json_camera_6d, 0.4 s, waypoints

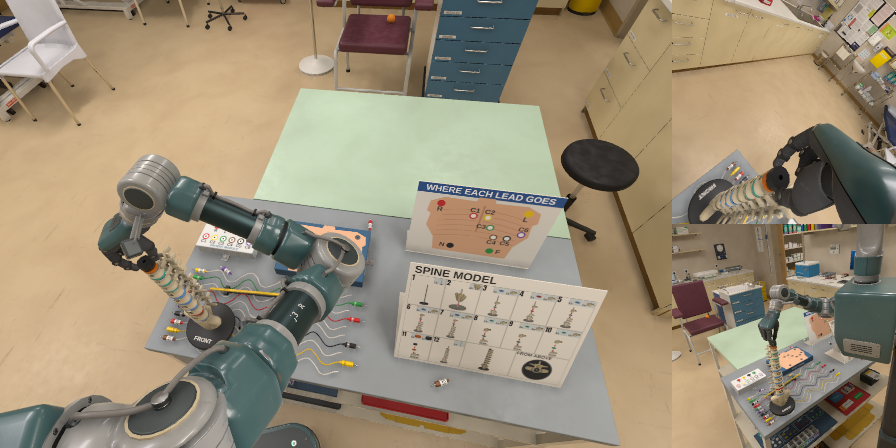R -384 74 673, 4 58 82, -99 11 -4, 9, tips 6 29 125, 24 62 126, 7 44 70, -10 41 62, -21 40 56. Base. Camera 969, -5 -58 -82
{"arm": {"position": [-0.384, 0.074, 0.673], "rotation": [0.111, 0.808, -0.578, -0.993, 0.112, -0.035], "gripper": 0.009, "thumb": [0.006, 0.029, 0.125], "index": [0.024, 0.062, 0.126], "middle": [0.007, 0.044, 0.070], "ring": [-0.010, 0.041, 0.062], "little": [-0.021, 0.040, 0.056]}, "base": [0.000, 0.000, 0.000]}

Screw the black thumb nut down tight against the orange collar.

{"arm": {"position": [-0.384, 0.074, 0.673], "rotation": [0.110, 0.809, -0.578, -0.993, 0.111, -0.034], "gripper": 0.000, "thumb": [0.020, 0.045, 0.119], "index": [0.018, 0.047, 0.120], "middle": [0.007, 0.044, 0.069], "ring": [-0.010, 0.041, 0.061], "little": [-0.022, 0.040, 0.056]}, "base": [0.000, 0.000, 0.000]}
